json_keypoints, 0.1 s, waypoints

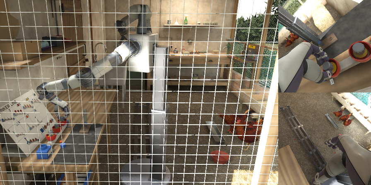R 300 -251 1350, 38 -8 -92, -61 -77 -18, 96, tips 15 -12 123, 21 106 124, 4 106 125, -13 107 122, -28 104 102. L 462 473 949, 0 0 -100, 95 33 0, 26, tips 16 -25 125, 24 -66 125, 6 -66 125, -10 -43 56, -22 -42 51. Base. Camera -456 1618 1571, 29 -91 -31, -95 -31 1
{"right": {"points": [254.7, -241.4, 1460.5, 335.4, -206.2, 1360.4, 265.1, -296.0, 1339.4], "thumb": [15.0, -12.1, 123.1], "index": [21.1, 105.6, 124.2], "middle": [4.0, 106.3, 125.3], "ring": [-12.5, 106.7, 121.6], "little": [-28.1, 104.4, 102.2]}, "left": {"points": [461.3, 472.7, 1069.5, 483.4, 480.5, 949.6, 440.0, 465.5, 949.4], "thumb": [16.1, -25.3, 124.8], "index": [23.7, -66.2, 125.3], "middle": [6.1, -66.1, 124.9], "ring": [-9.9, -42.5, 56.1], "little": [-21.9, -42.2, 50.8]}, "base": [0.0, 0.0, 0.000]}

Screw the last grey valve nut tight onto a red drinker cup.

{"right": {"points": [254.6, -241.7, 1460.4, 335.3, -206.4, 1360.3, 265.0, -296.2, 1339.2]}, "left": {"points": [461.8, 473.3, 1068.9, 485.0, 489.9, 949.0, 439.4, 457.4, 948.8], "thumb": [15.1, -20.0, 123.8], "index": [23.8, -70.5, 125.3], "middle": [6.1, -70.4, 124.9], "ring": [-9.9, -40.5, 60.6], "little": [-21.4, -40.7, 53.8]}, "base": [0.1, -0.1, 0.000]}
